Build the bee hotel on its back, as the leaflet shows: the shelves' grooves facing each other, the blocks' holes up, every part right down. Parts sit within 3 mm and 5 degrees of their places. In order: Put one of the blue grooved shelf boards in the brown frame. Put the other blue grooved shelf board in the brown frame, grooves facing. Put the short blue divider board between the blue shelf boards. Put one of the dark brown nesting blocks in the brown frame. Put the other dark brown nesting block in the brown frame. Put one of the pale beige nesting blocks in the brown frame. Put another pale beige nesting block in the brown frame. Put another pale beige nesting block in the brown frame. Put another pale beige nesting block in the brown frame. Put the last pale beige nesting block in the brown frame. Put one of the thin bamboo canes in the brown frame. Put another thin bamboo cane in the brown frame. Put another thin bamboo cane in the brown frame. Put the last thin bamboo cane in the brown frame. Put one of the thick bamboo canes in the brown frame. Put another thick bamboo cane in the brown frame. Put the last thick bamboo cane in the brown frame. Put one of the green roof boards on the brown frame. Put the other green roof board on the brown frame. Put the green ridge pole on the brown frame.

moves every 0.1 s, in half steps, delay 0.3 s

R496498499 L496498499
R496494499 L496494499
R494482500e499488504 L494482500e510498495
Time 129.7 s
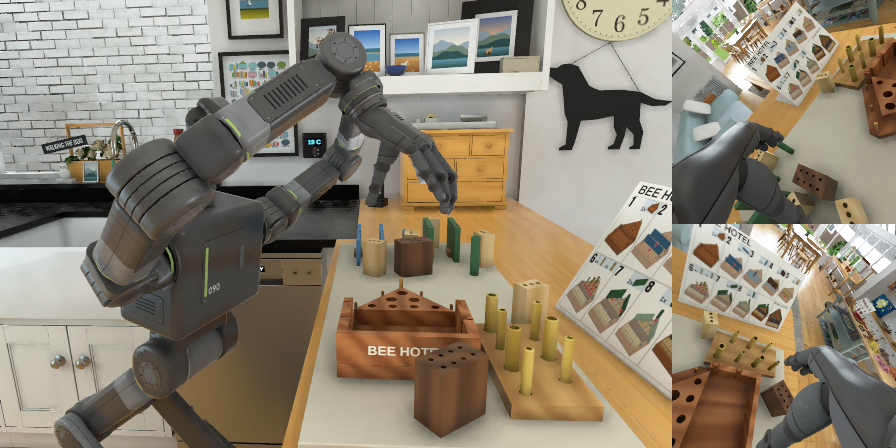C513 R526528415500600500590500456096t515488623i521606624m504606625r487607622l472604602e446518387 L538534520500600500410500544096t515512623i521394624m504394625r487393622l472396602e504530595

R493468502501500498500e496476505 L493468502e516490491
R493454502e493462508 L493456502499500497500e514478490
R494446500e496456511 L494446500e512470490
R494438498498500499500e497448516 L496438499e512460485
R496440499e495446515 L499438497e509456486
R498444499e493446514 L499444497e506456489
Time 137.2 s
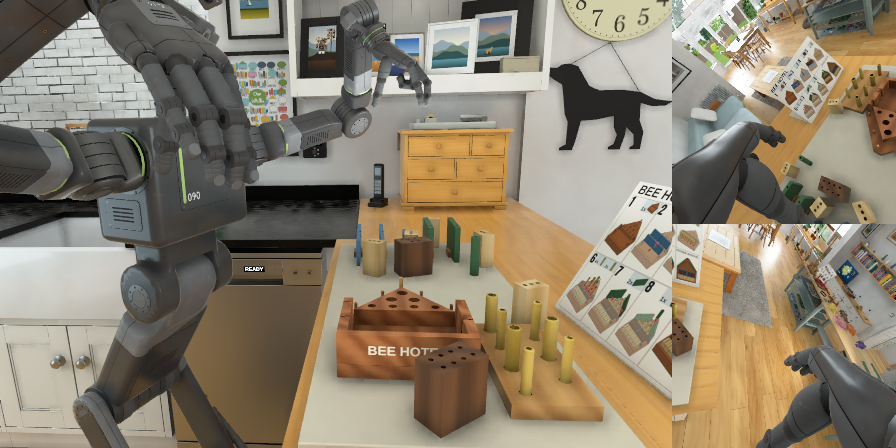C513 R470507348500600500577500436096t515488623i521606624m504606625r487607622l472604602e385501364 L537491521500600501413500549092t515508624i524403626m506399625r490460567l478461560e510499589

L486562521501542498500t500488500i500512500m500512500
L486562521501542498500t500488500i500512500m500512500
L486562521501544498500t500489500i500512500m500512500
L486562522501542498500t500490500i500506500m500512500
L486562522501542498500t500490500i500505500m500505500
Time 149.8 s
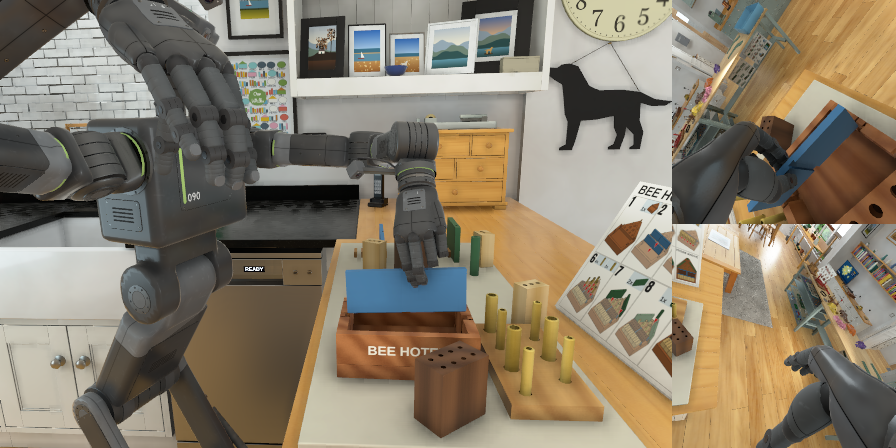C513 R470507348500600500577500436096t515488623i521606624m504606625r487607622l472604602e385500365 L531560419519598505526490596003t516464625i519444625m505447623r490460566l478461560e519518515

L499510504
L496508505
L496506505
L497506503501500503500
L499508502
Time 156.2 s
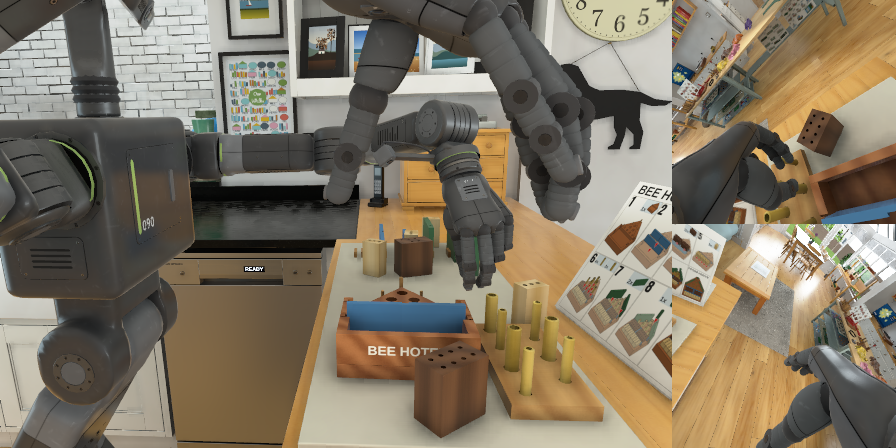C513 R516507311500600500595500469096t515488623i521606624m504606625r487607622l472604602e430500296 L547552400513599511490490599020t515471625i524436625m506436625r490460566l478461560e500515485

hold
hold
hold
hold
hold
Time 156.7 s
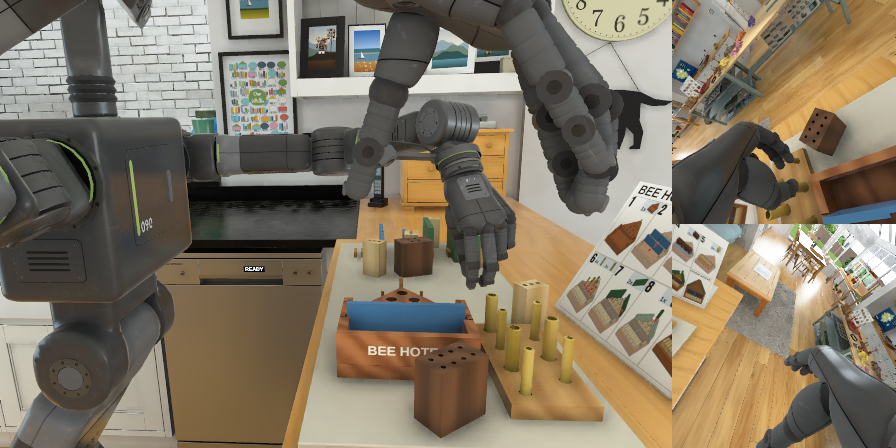C513 R517507312500600499595500470096t515488623i521606624m504606625r487607622l472604602e432500295 L547552401512599511489491599020t515471625i524436625m506436625r490460566l478461560e499515484

hold
hold
hold
hold
L497498520500496500500t500502500i500498501m500497501
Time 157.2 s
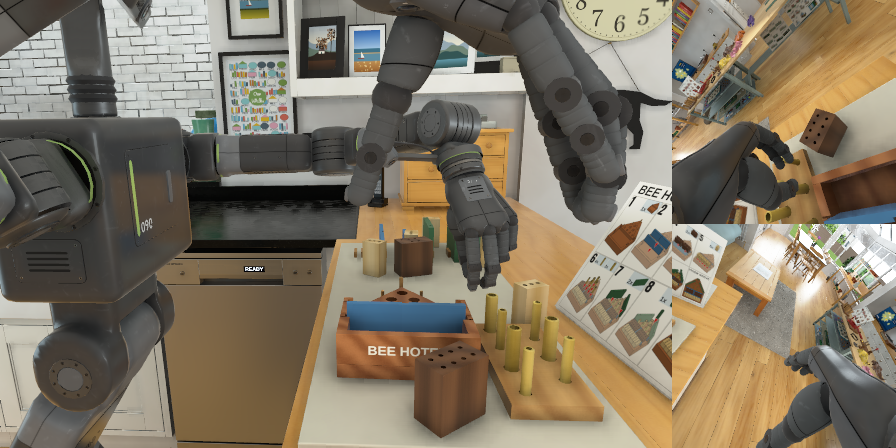C513 R517507311500600500595500470096t515488623i521606624m504606625r487607622l472604602e432500295 L547552400512599511489490599020t515471625i524436625m506436625r490460566l478461560e499515483

L493498542500490500500t500503500i500497501m500496501
L492498576497482501500i500497500m500497500
L490498600497476503500
L489498619497472503500
L487498625497472503500e474498610
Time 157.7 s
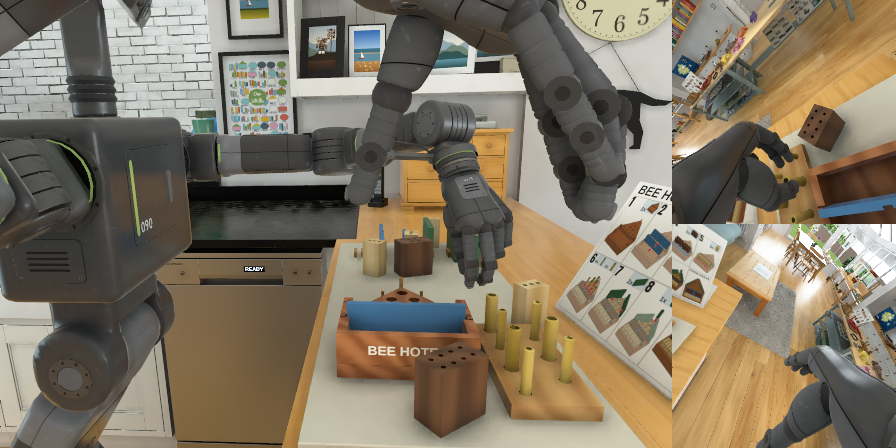C513 R517507311500600500595500470096t515488623i521606624m504606625r487607622l472604602e432500295 L546552407512599511483491598025t515473625i524434626m506433626r490460566l478461560e499516491

L487498625497472503500
L487496625497472503500
L487498625499470504500
L489498626499470502500
L489498626497470501500
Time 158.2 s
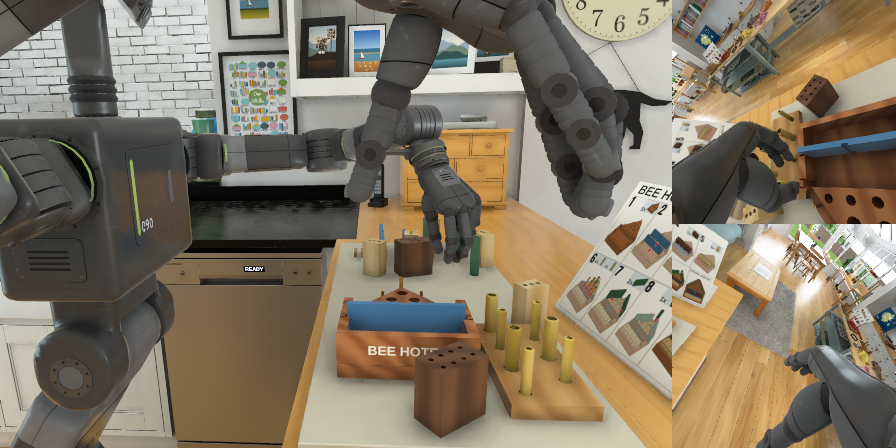C513 R517507311500600500595500470096t515488623i521606624m504606625r487607622l472604602e432500295 L544552436507599510461493592026t515474625i524433625m506433625r490460566l478461560e492517518

L489498626497470501500e436500585
L487498625497470503500e431494581
L487498625497472503500
L488498628497472501500
L489496626497472501500
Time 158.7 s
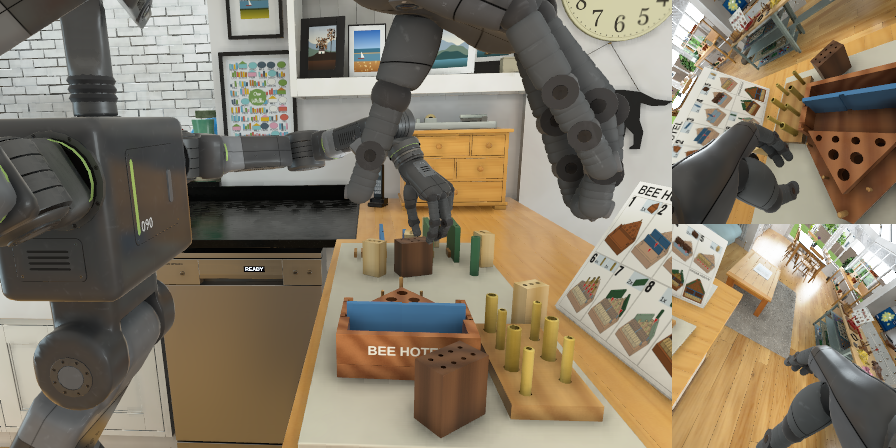C513 R517507311500600500595500470096t515488623i521606624m504606625r487607622l472604602e432500295 L541552465503599509439495579026t515474625i524433625m506433625r490460566l478461560e477517540

L487498625497470501500
L487500625497470501500
L488498623496470501500
L487498625496470501500
L488500623498472499500
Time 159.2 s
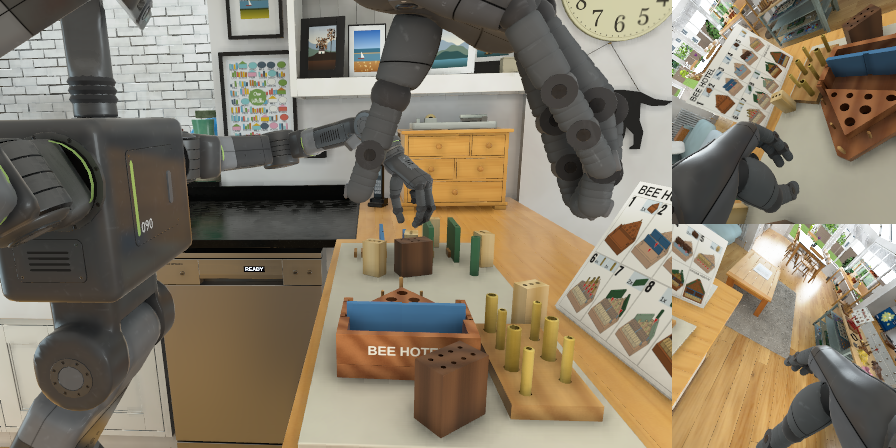C513 R517507311500600500595500470096t515488623i521606624m504606625r487607622l472604602e432500295 L539552496500600507422496562026t515474625i524433625m506433625r490460566l478461560e459518554

L487504625498472499500
L488510623498470499500
L488514623496470499500
L489520621498472499500
L489526621498472499500
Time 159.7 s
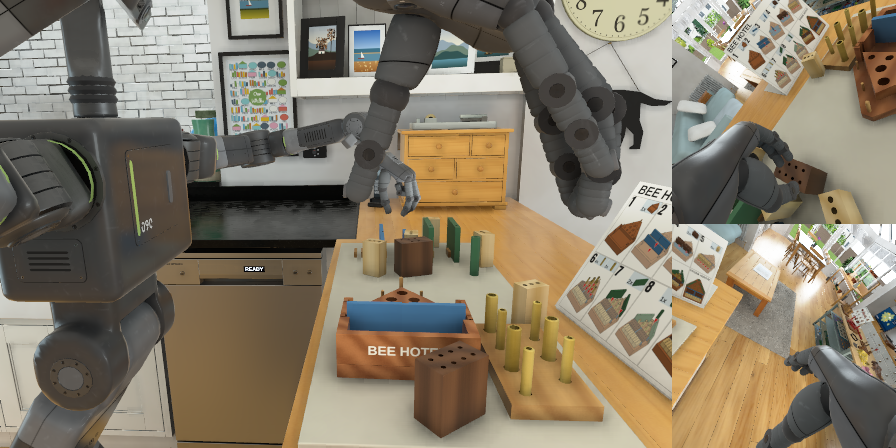C513 R517507311500600500595500470096t515488623i521606624m504606625r487607622l472604602e432500295 L536553526499600504409498541026t515474625i524433625m506433625r490460566l478461560e443517561

L489532619498472499500
L489536615498472499500
L490544605498474499500
L490550592498478499500
L494550559499486497500
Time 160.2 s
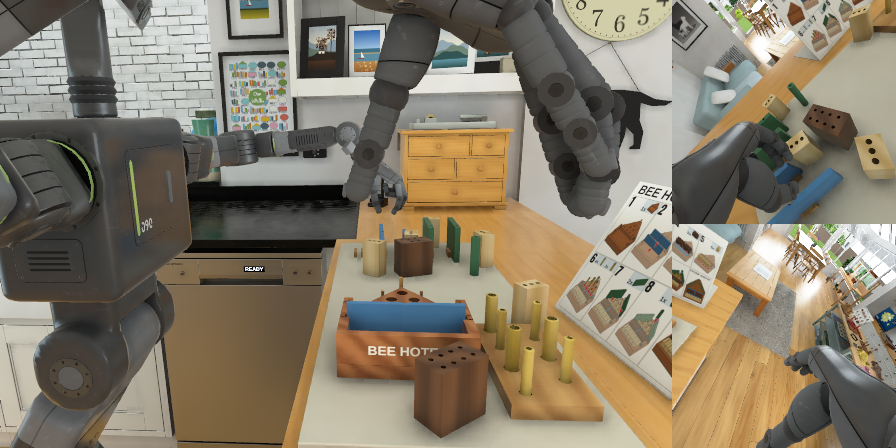C513 R517507311500600500595500470096t515488623i521606624m504606625r487607622l472604602e432500295 L533560555499600501402499519026t515474625i524433625m506433625r490460566l478461560e433517564

L496542528501492498500
L498526506
hold
hold
hold
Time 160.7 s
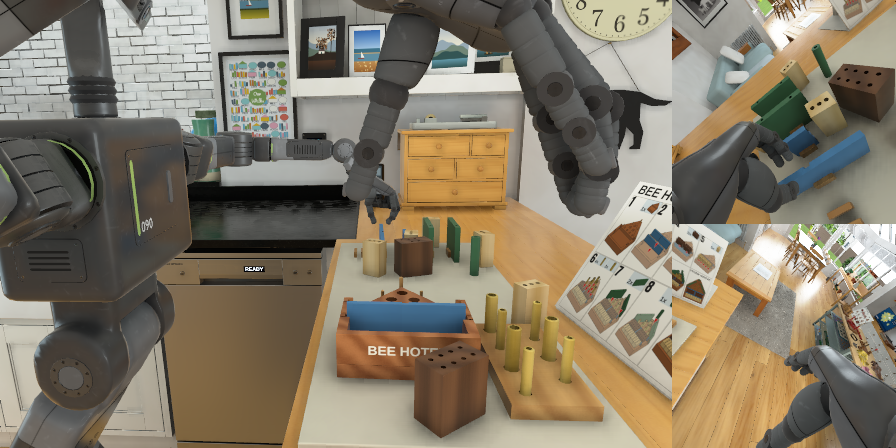C513 R517507312500600500595500470096t515488623i521606624m504606625r487607622l472604602e432500295 L532571568500600500400500507026t515474625i524433625m506433625r490460566l478461560e431517564

L500498500
hold
hold
L501508498
L501520496
L501532496
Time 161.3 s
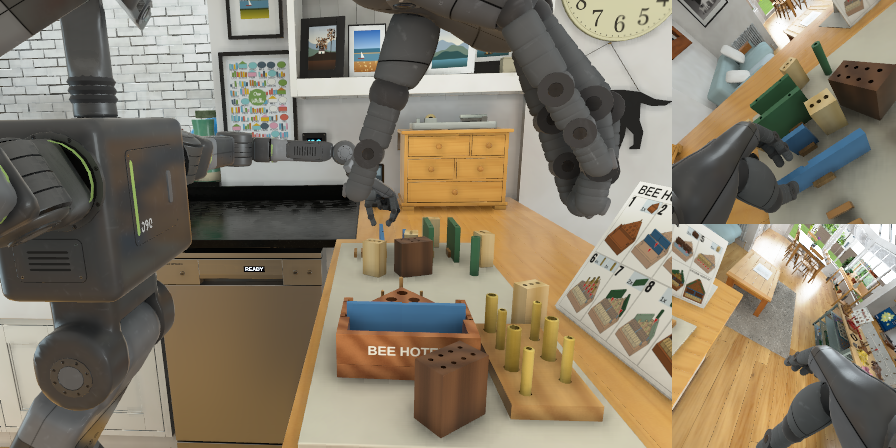C513 R517507312500600500595500470096t515488623i521606624m504606625r487607622l472604602e432500295 L532571568500600500400500507026t515474625i524433625m506433625r490460566l478461560e431517564

L501534498498500499500
L500532500
L500524500
L499514497
L499506497
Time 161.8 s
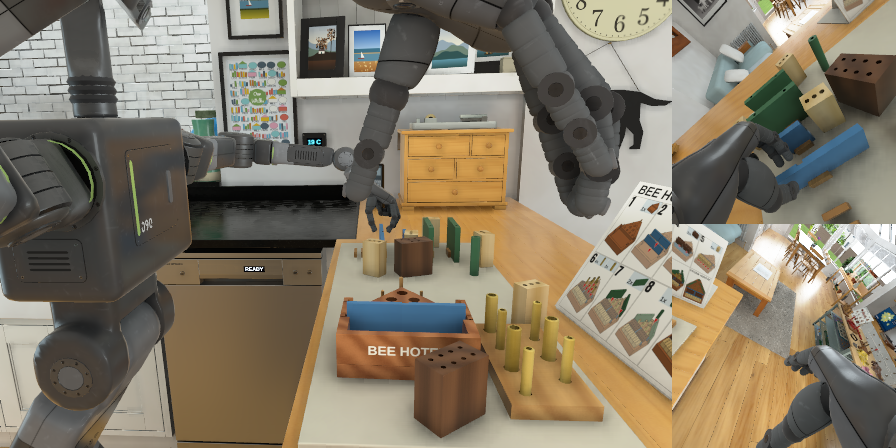C513 R517507311500600500595500470096t515488623i521606624m504606625r487607622l472604602e432500295 L532577568500600499400500507026t515474625i524433625m506433625r490460566l478461560e432518564

hold
hold
hold
hold
hold
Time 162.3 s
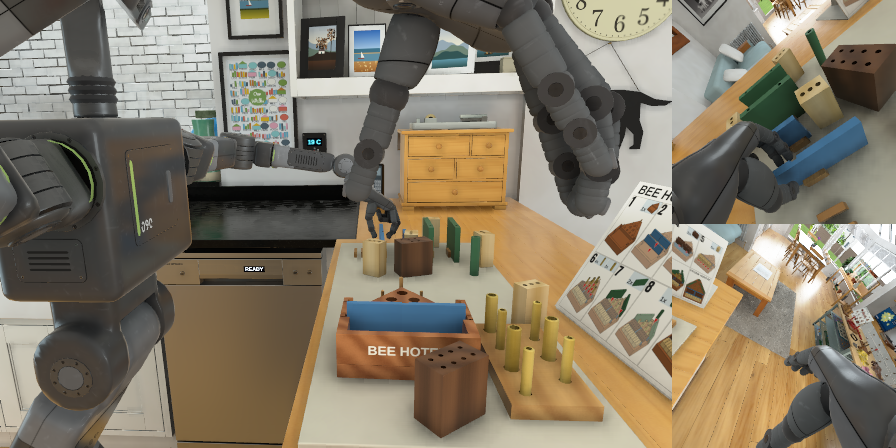C513 R517507312500600500595500470096t515488623i521606624m504606625r487607622l472604602e432500295 L532580568500600499400500507026t515474625i524433625m506433625r490460566l478461560e432518564

L501496496
hold
L501498496
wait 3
Lt502485499i498509500m498511500
Lt502481498i497510500m498512499
Li498511499m499513497
Lt501489497i499511497m500512495
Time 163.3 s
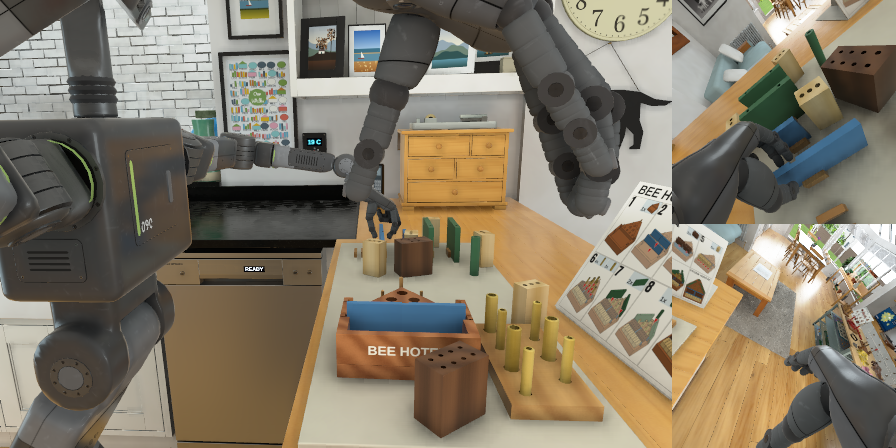C513 R517507311500600500595500470096t515488623i521606624m504606625r487607622l472604602e432500295 L533580567500600499400500507022t515471625i523434626m506435625r490460566l478461560e432519564

Lt502484495i499515495m500516493
Lt502478491i498515494m500515492
Lt503470487m501513493
Lt504465483i499512495
Lt504461480
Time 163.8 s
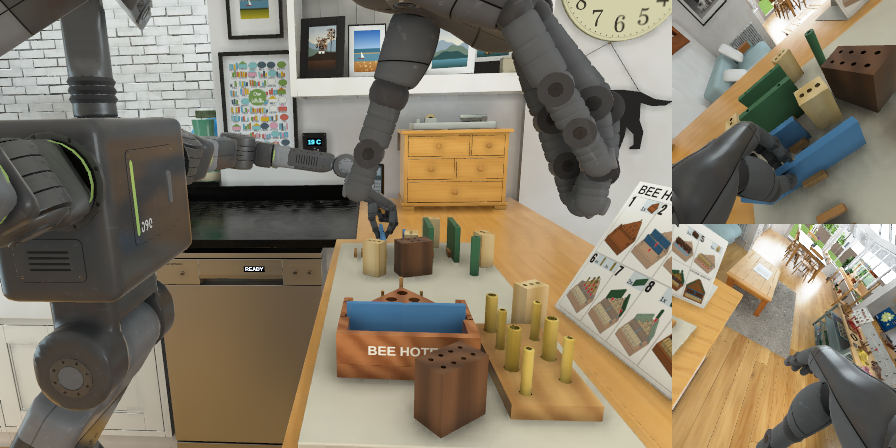C513 R517507311500600500595500470096t515488623i521606624m504606625r487607622l472604602e432500295 L532580567500600499400500507004t516464625i521445625m502445624r490460566l478461560e432519564

Lt504461479
hold
hold
L501478498
L501454498
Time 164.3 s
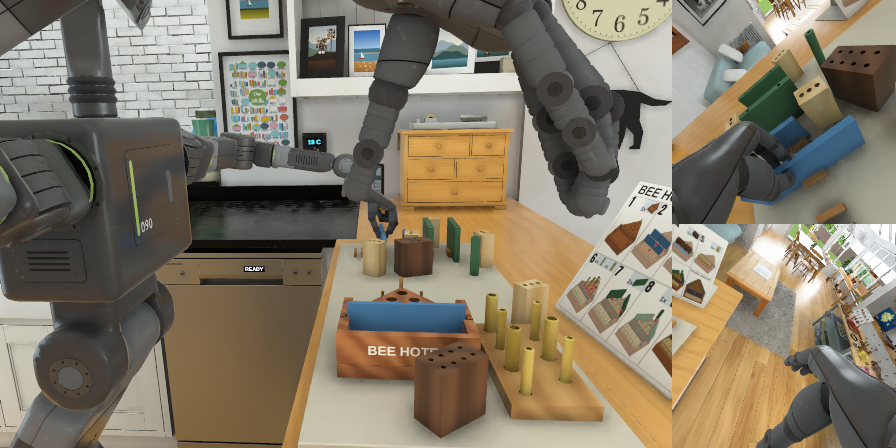C513 R517507311500600500595500470096t515488623i521606624m504606625r487607622l472604602e432500295 L532580567500600499400500508004t516461624i521442626m502443625r490460566l478461560e432519564

L501420498
L499398496500502500500
L499388474500510500500
L497398448502520501500
L500432417502530501500
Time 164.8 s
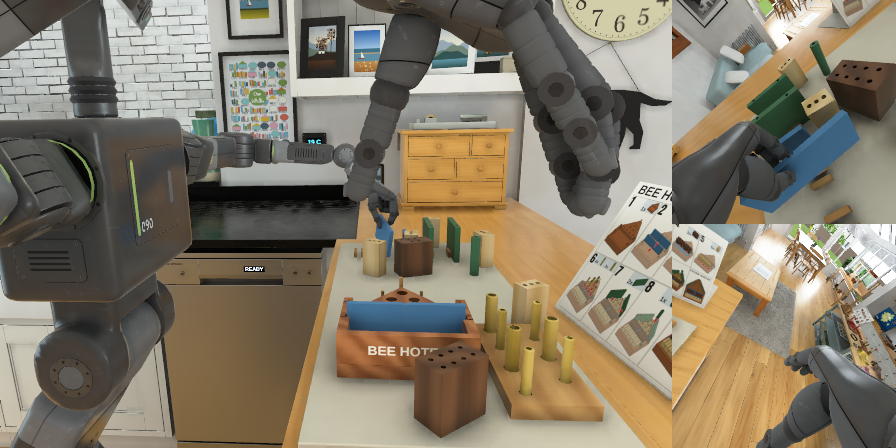C513 R517507312500600500595500470096t515488623i521606624m504606625r487607622l472604602e432500295 L533568567500600499400500508003t517459624i521439626m502443625r490460566l478461560e431517564

L501466396502538501500
L501490384499542502500
L500496381499544502500
L499498383500544500500
L499498383500544500500
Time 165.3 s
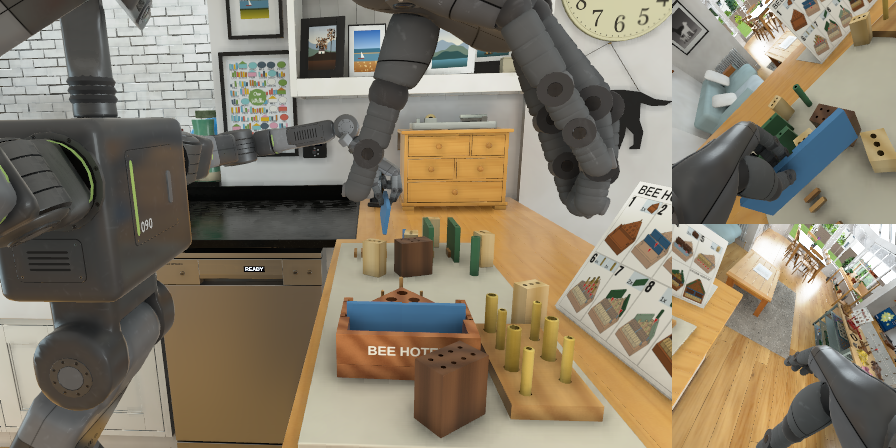C513 R517507311500600500595500470096t515488623i521606624m504606625r487607622l472604602e432500295 L533553548500600501405500532003t517459624i521439626m502443625r490460566l478461560e434517564

L499498383500544500500
L498498380498544499500e548506485
L499498383500544500500e551502482
L499498383500544500500e557504478
L499498385500544500500e563510472
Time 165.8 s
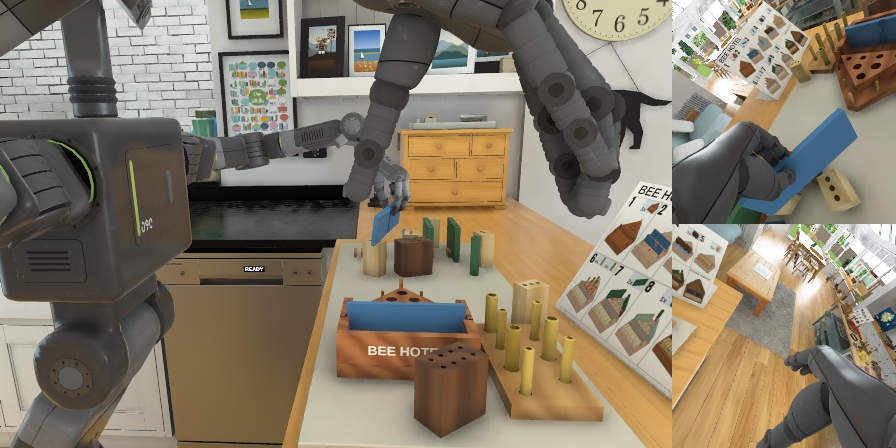C513 R517507311500600500595500470096t515488623i521606624m504606625r487607622l472604602e432500295 L533554516500600501426500567003t518459624i521439626m502443625r490460566l478461560e444519561

L497498382498544499500e568516465
L499498385498542499500e567514462
L499498385498542499500
L499498385500542500500
L499494385501542498500
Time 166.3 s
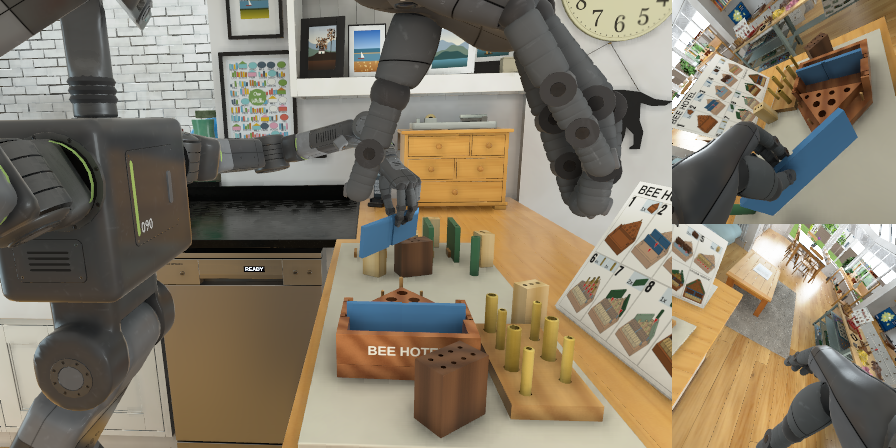C513 R517507311500600500595500470096t515488623i521606624m504606625r487607622l472604602e432500295 L533553491501600501452500587003t518459624i521439626m502443625r490460566l478461560e459521554

L499496385501544498500
L498498387498544499500
L497498384498544499500e572504417
L498498387498542499500e567496413
L497498390501540498500
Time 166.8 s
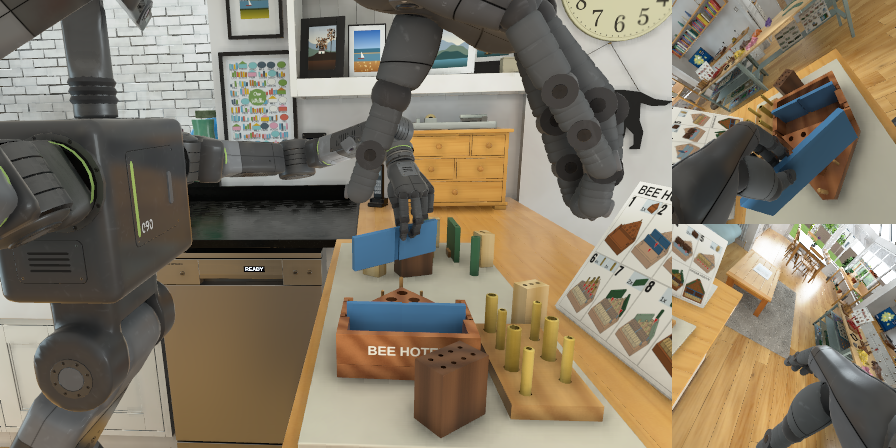C513 R517507311500600500595500470096t515488623i521606624m504606625r487607622l472604602e432501295 L533553463502600501486500599003t518459624i521439626m502443625r490460566l478461560e478524538

L496498399501538498500
L497498420499530497500
L498496446498522499500
L499496474
hold
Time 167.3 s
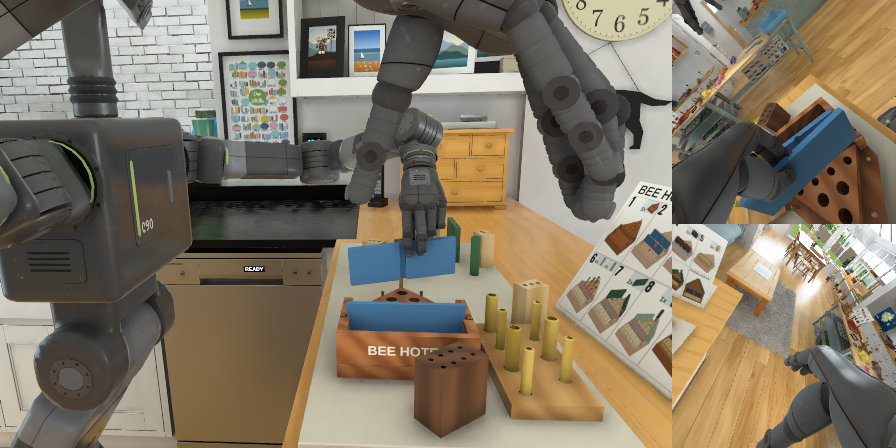C513 R517507311500600500595500470096t515488623i521606624m504606625r487607622l472604602e432500295 L533554437502600500518500598003t518459624i521439626m502443625r490460566l478461560e491524518

hold
hold
hold
hold
hold
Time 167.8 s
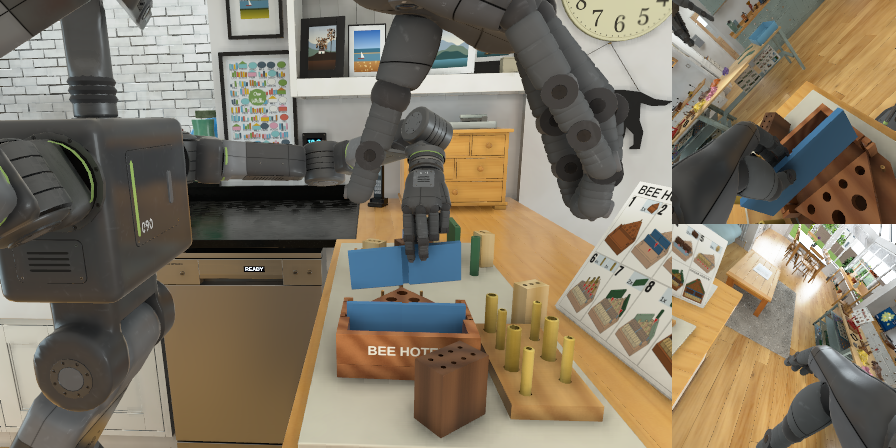C513 R517507311500600500595500470096t515488623i521606624m504606625r487607622l472604602e432500295 L533553434502600499523500597003t518459624i521439626m502443625r490460566l478461560e493524514

hold
L496498505
L495498507
hold
hold
hold
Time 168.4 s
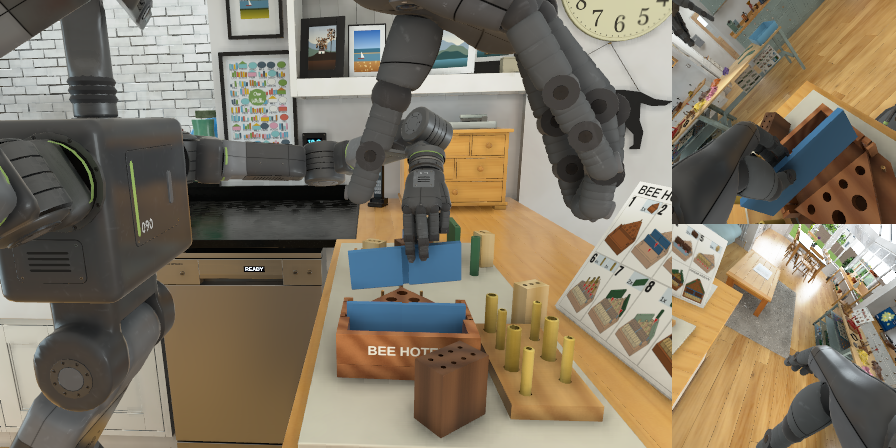C513 R517507311500600500595500470096t515488623i521606624m504606625r487607622l472604602e432500295 L533554434502600499523500597003t518459624i521439626m502443625r490460566l478461560e493524515

L499500504496504501500
L500502506490508503500
L502506511483512507500
L504512514478514509500
L502522511482510508500
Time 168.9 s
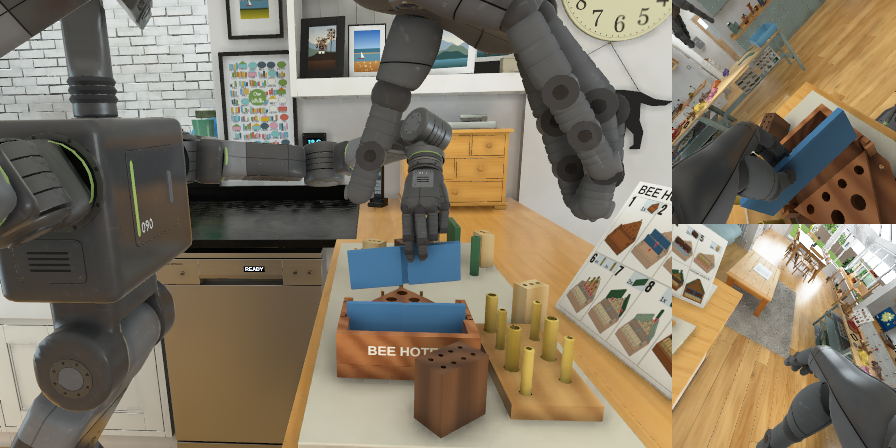C513 R517507311500600500595500470096t515488623i521606624m504606625r487607622l472604602e432500295 L533554434502600497525503597003t518459624i521439626m502443625r490460566l478461560e493525515

L500530506490506505500
L499522504
hold
L497500501
hold
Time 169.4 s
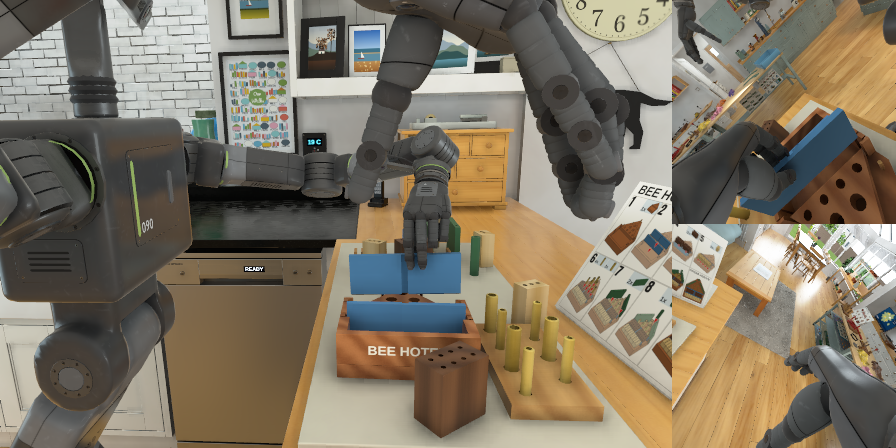C513 R517507311500600500595500470096t515488623i521606624m504606625r487607622l472604602e432500295 L533559436496599485532515594003t518459624i521439626m502443625r490460566l478461560e491531515

hold
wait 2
L497502503497500501500
L497506503
L499508504
L499508502
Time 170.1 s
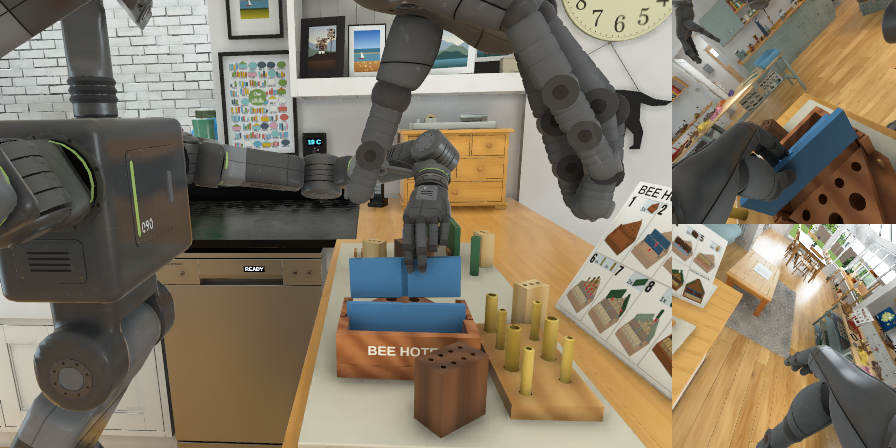C513 R517507311500600500595500470096t515488623i521606624m504606625r487607622l472604602e432500295 L533560436496599485532516594003t518459624i521439626m502443625r490460566l478461560e491532515

L497508501
L495508502
L495506502
L497506503499500502500
L499508504
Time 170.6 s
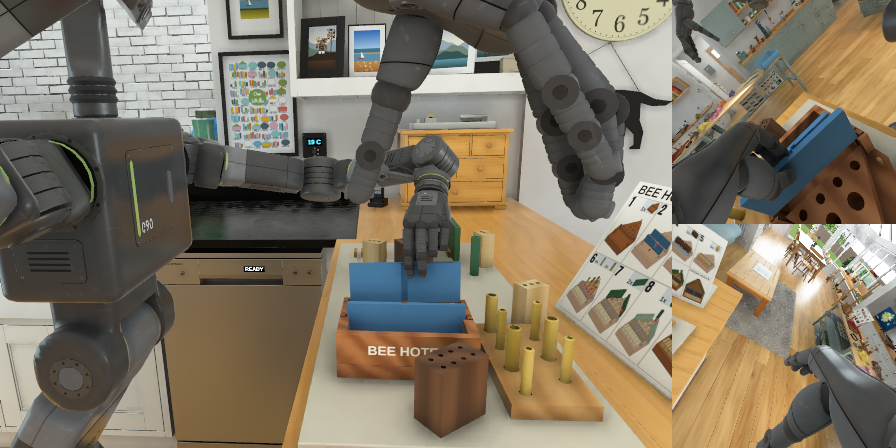C513 R517507311500600500595500470096t515488623i521606624m504606625r487607622l472604602e432500295 L533562435495599484532516593003t518459624i521439626m502443625r490460566l478461560e491533516

L499510502501500503500
L499510502501500503500
L499510502e501498498
L501510503499500504500
L499510502
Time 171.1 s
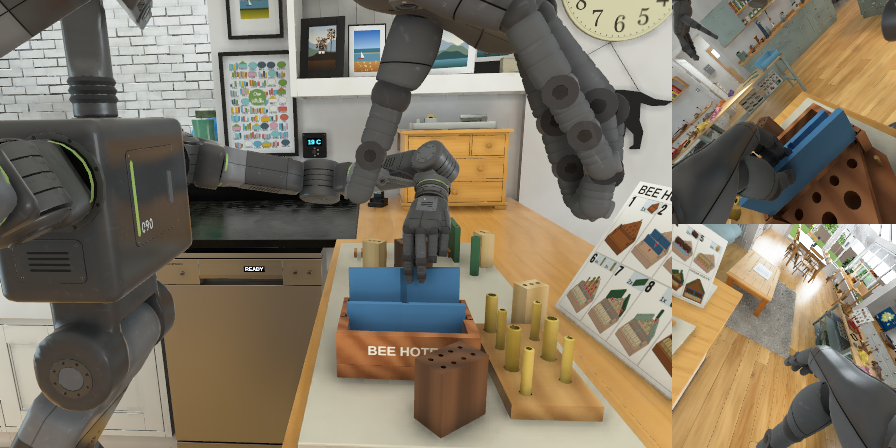C513 R517507311500600500595500470096t515488623i521606624m504606625r487607622l472604602e432500295 L533565436494599485531517594003t518459624i521439626m502443625r490460566l478461560e491535515

L499512502
L497510501
L499510502
L497510503
L499512504
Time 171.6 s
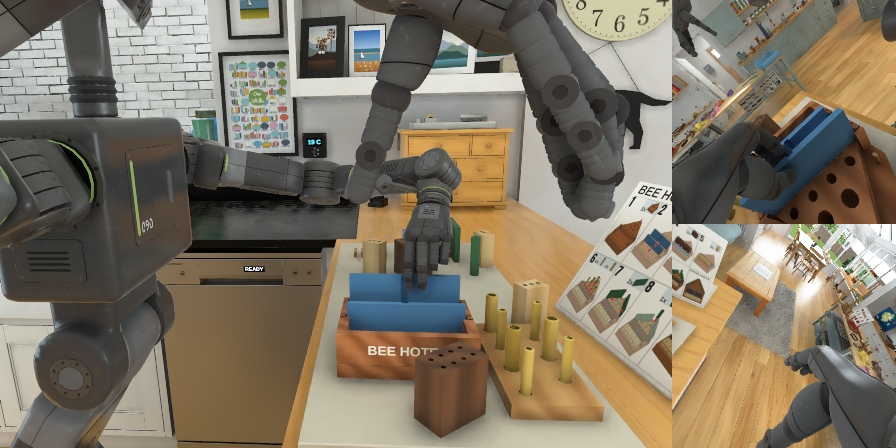C513 R517507311500600500595500470096t515488623i521606624m504606625r487607622l472604602e432500295 L533568436492598484531517593003t518459624i521439626m502443625r490460566l478461560e491535515

L497510503
L499510502
L497510501
L497510501
L497510501
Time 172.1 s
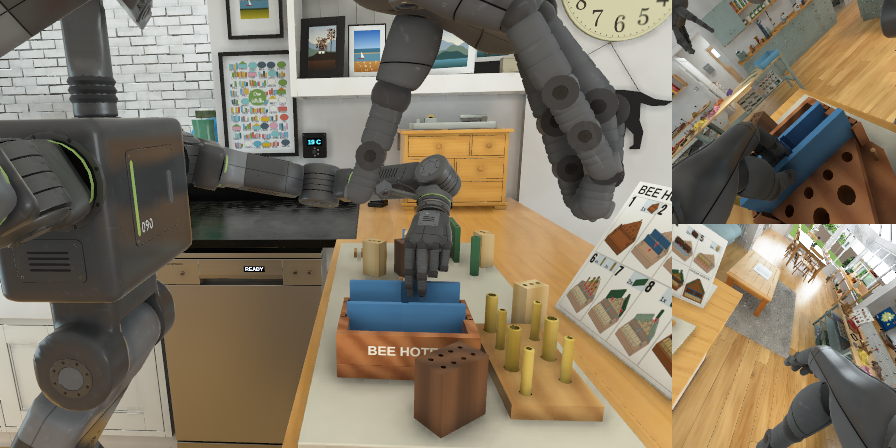C513 R517507311500600500595500470096t515488623i521606624m504606625r487607622l472604602e432500295 L533571436492598484531517593003t518459624i521439626m502443625r490460566l478461560e490537515

L499510502
L499508504
hold
hold
L497500501t496493497
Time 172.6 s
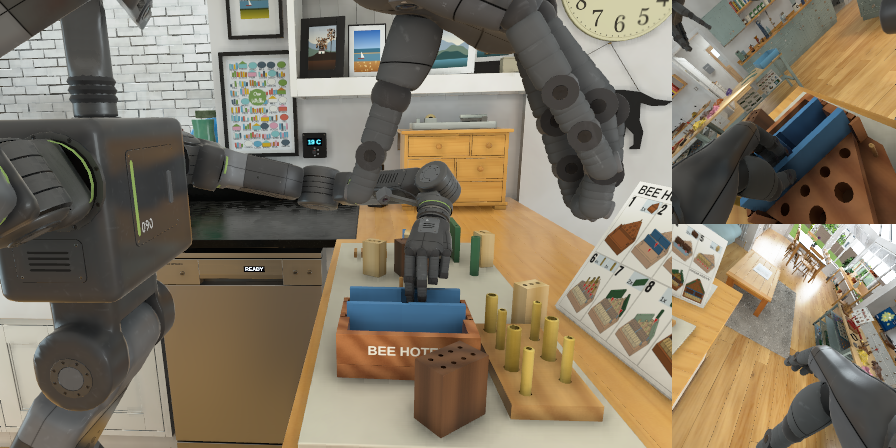C513 R517507311500600500595500470096t515488623i521606624m504606625r487607622l472604602e432500295 L534574436492598484531517593003t518459624i521439626m502443625r490460566l478461560e490538514

Lt496490496
Lt497491497i499513496m502511495
Lt499494498i500502499m500502499
L500498506t500497499i500497501m499497501
Lt500498499i500496500m499496500
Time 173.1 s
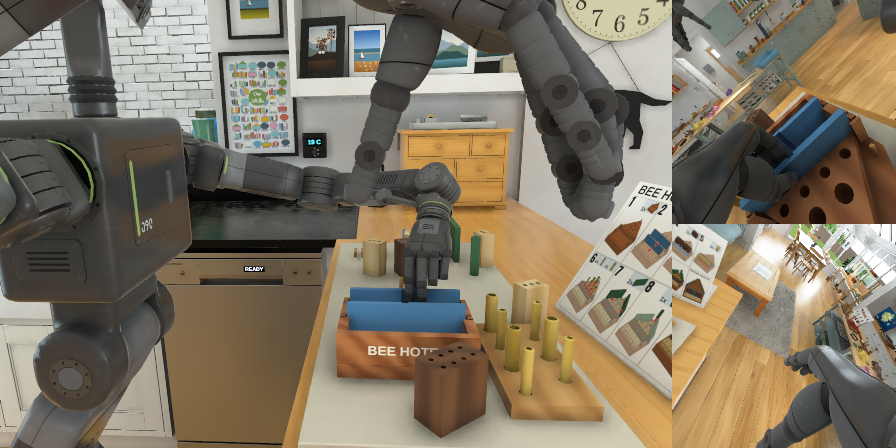C513 R517507311500600500595500470096t515488623i521606624m504606625r487607622l472604602e432500295 L533574435492598484531518593004t517463625i521442626m503445624r490460566l478461560e490538514

Lt500499499i500497500m500497500
Lt500501500i500497500m500497500
Lt500507500i500495500m500494500
Lt499512500i501493499m502491500
L497494501t498510500i502497499m502493500
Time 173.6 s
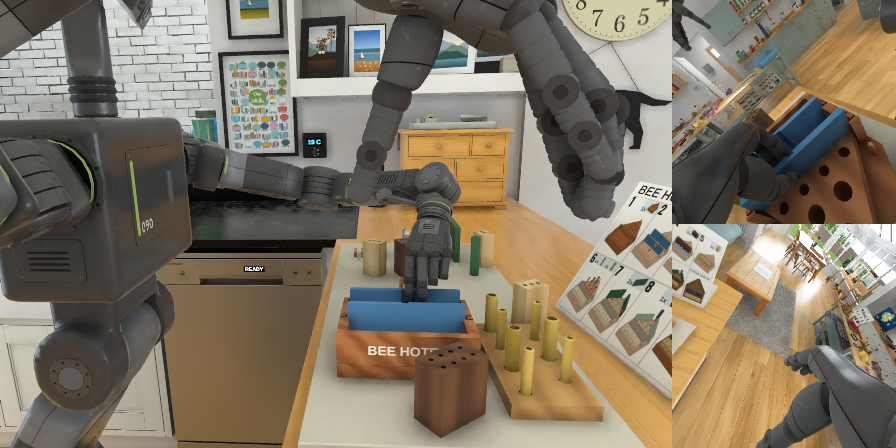C513 R517507311500600500595500470096t515488623i521606624m504606625r487607622l472604602e432500295 L534574436492598484531517593009t518462624i521436626m502440625r490460566l478461560e490538514

L497480501i502500499m503498500
L498462506500498500500m503500500
L501454526501490498500
L503456552503480499500t499501500e482476551
L506470579503468499500e467480573
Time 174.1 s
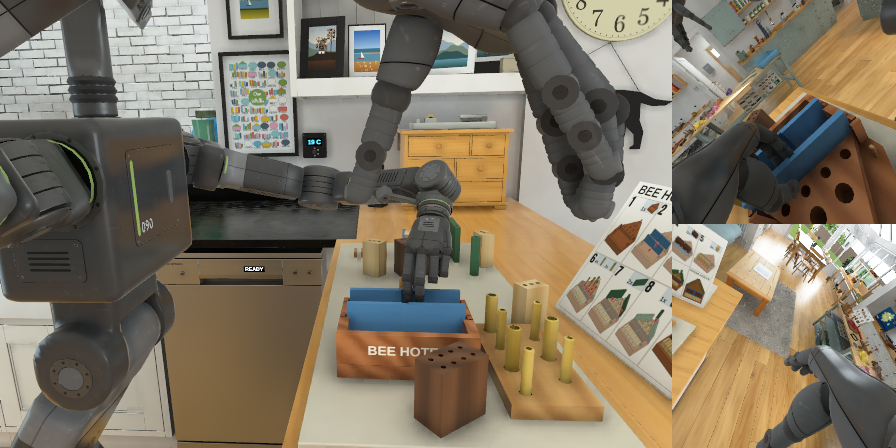C513 R517507311500600500595500470096t515488623i521606624m504606625r487607622l472604602e432500295 L533571436492598484531517594026t516473624i523432625m505432625r490460566l478461560e490537515

L506484596503462499500e455484584
L507492605503458499500
L510494603504458499500
L510496603504458499500
L509496601504458499500
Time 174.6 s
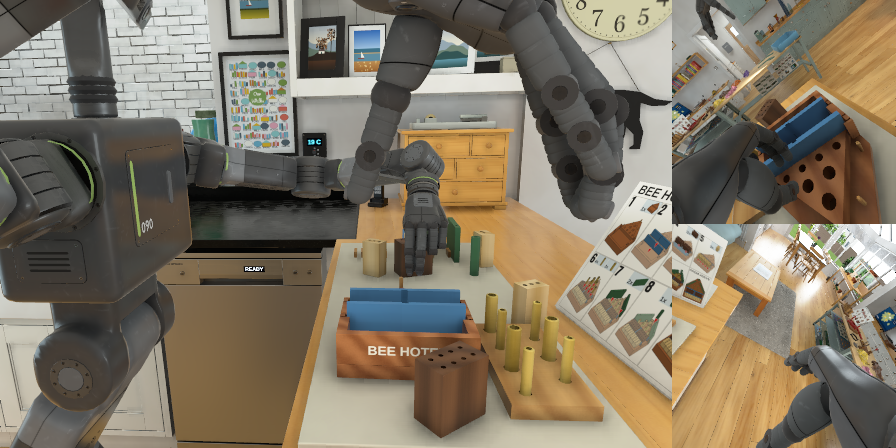C513 R517507311500600500595500470096t515488623i521606624m504606625r487607622l472604602e432500295 L536565456498599485503515599026t515474624i523432625m506432625r490460566l478461560e482533531

L508498603504458499500
L508496603504458501500
L508498603504458501500e445480548
L510498603504456501500e443474546
L510498603504458501500e448476539
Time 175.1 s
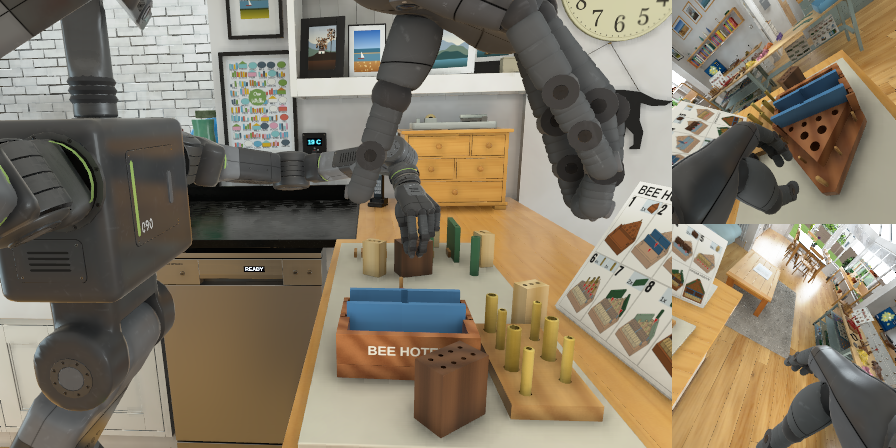C513 R517507311500600500595500470096t515488623i521606624m504606625r487607622l472604602e432500295 L538564480502599489468511594026t515474624i523432625m506432625r490460566l478461560e468530546

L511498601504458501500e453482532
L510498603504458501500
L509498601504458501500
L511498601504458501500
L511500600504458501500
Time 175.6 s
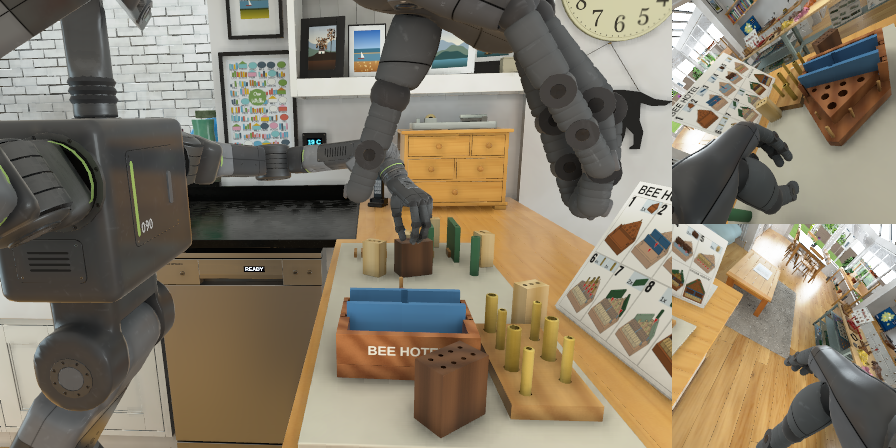C513 R517507311500600500595500470096t515488623i521606624m504606625r487607622l472604602e432501295 L541564503504600493440508579026t515474624i523432625m506432625r490460566l478461560e455526556

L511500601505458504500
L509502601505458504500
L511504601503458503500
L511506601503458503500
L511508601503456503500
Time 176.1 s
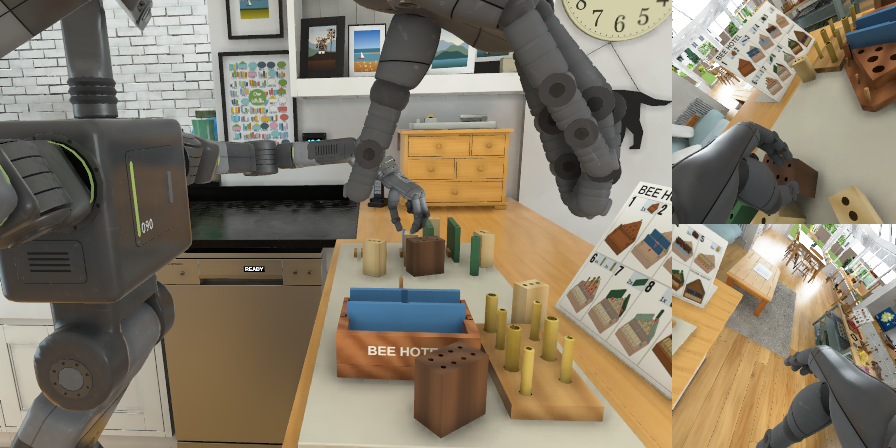C513 R517507311500600500595500470096t515488623i521606624m504606625r487607622l472604602e432501295 L544565528503600497416504554026t515474624i523432625m506432625r490460566l478461560e448523559

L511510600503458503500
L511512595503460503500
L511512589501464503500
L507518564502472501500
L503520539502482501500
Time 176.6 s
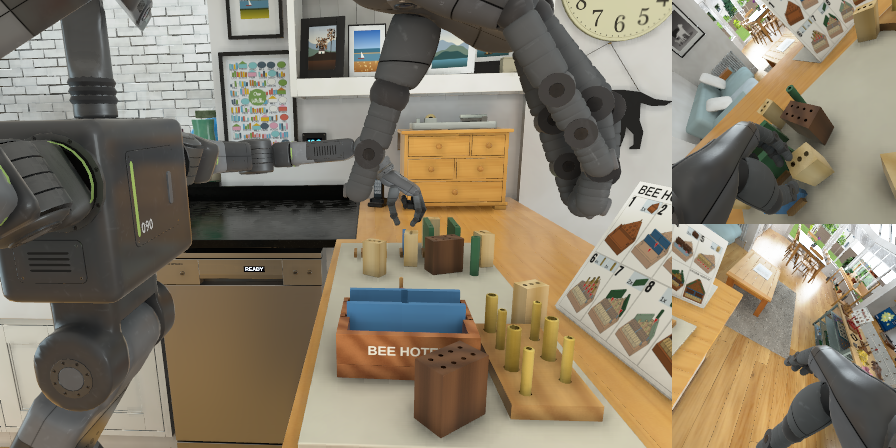C513 R517507311500600500595500470096t515488623i521606624m504606625r487607622l472604602e432501295 L547567552501600499402501521026t515474624i523432625m506432625r490460566l478461560e446523560

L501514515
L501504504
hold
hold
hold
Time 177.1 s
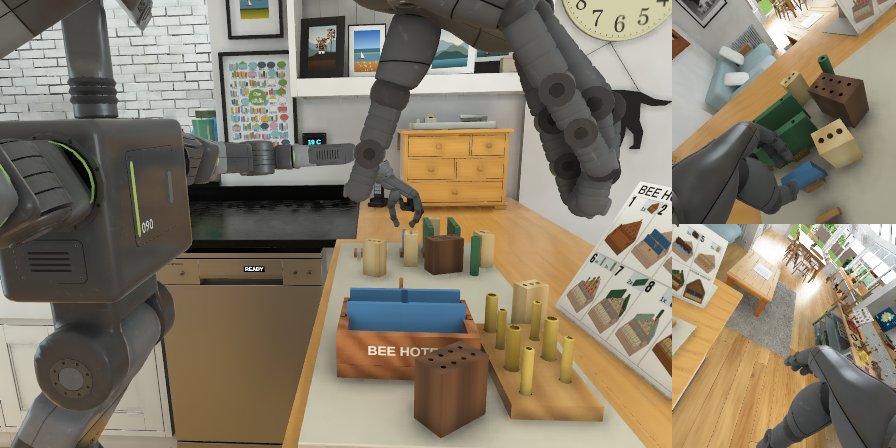C513 R517507311500600500595500470096t515488623i521606624m504606625r487607622l472604602e432501295 L548571562500600500400500507026t515474624i523432625m506432625r490460566l478461560e446524560

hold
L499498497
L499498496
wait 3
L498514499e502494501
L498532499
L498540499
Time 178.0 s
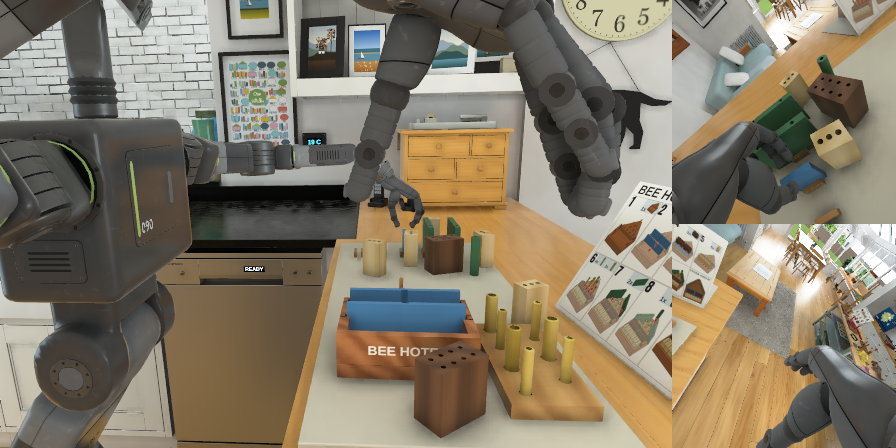C513 R517507311500600500595500470096t515488623i521606624m504606625r487607622l472604602e432501295 L548571561500600500400500507026t515474624i523432625m506432625r490460566l478461560e446524560

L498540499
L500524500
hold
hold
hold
